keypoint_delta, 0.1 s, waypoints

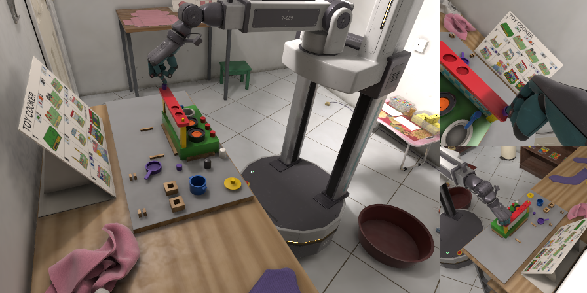R -175 454 932, -1 100 0, -87 -1 -50, 0, tips 21 44 80, 19 41 116, 6 37 89, -9 31 78, -19 32 71. Base. Camera 1473, 2 61 79, 100 -4 0

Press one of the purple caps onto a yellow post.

R502511501500500500500500500t499501500i498509504m500499499r500500500l500500500 B501500500
